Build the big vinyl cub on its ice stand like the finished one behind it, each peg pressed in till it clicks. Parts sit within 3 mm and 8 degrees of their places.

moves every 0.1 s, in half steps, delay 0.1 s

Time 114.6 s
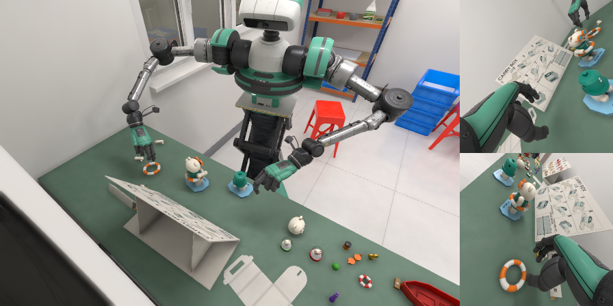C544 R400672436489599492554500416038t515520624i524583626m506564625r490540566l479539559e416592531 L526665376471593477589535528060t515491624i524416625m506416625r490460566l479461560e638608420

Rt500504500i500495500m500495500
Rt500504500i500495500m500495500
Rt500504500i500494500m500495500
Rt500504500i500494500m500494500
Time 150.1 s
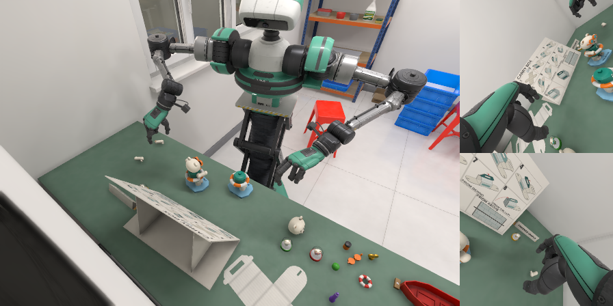C544 R416646436488598518425503434045t515506625i515587626m506544574r490540566l479539560e415585526 L541645369472593475590534528060t515491624i524416625m506416625r490460566l479461560e648594428

R389526541508562512500
R399552536509556509500e496502471
R413580531509550504500e497502459
R422600528508544503500
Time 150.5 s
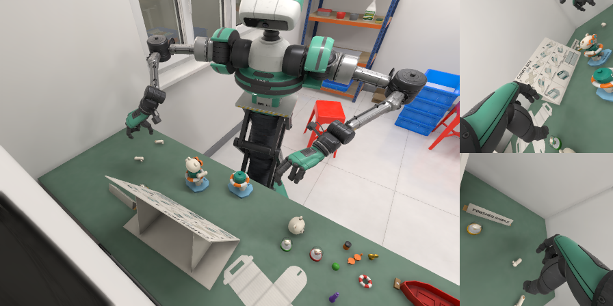C544 R394651445492596527404500471045t515506625i515587626m506544574r490540566l479539560e415586523 L541645369472593475590534528060t515491624i524416625m506416625r490460566l479461560e648594428

R429608528507540501500
R439606525507534501500
R454602519504526500500
R471586513503516501500
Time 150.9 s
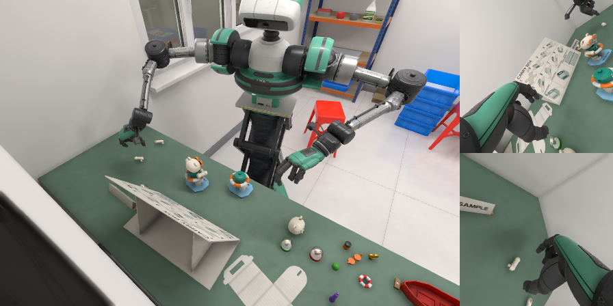C544 R380671450501594534400501499045t515506625i515587626m506544574r490540566l479539560e415590512 L541645369472593475590534528060t515491624i524416625m506416625r490460566l479461560e648595429

R488558506
R498530501e503504485
R500514500
hold
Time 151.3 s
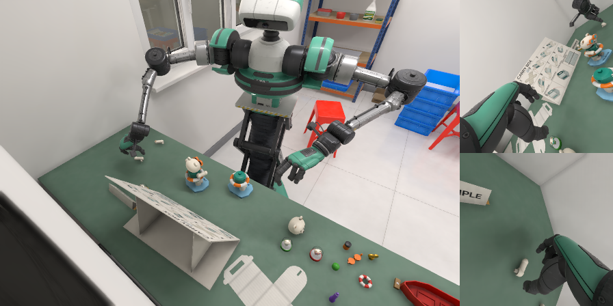C544 R376684452503594535400501507045t515506625i515587626m506544574r490540566l479539560e416594506 L541645369472593475590534528060t515491624i524416625m506416625r490460566l479461560e648594428

R501502502
hold
hold
hold
R499504503
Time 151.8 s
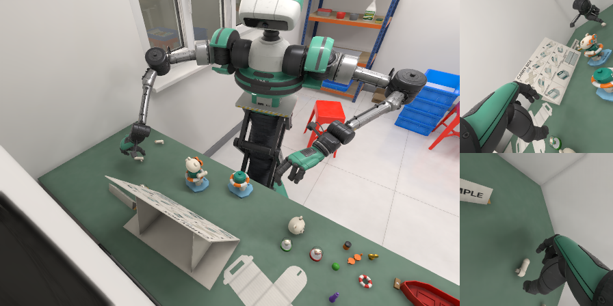C544 R376685452503594535400501506045t515506625i515587626m506544574r490540566l479539560e416594505 L541645369472593475590534528060t515491624i524416625m506416625r490460566l479461560e648594428

R500512504
R500524509
R499532512499502503500
R499536512
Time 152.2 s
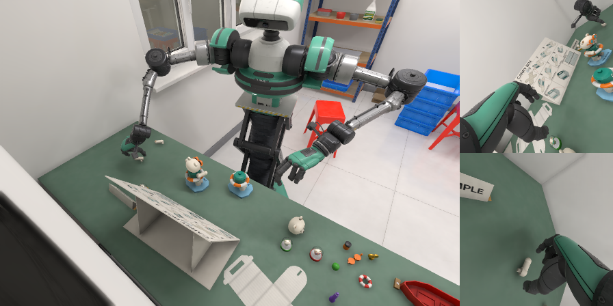C544 R376688453503594535400501506045t515506625i515587626m506544574r490540566l479539560e416595505 L541645369472593475590534528060t515491624i524416625m506416625r490460566l479461560e648594428

R500534509
R501526506
R502518504
R501508502
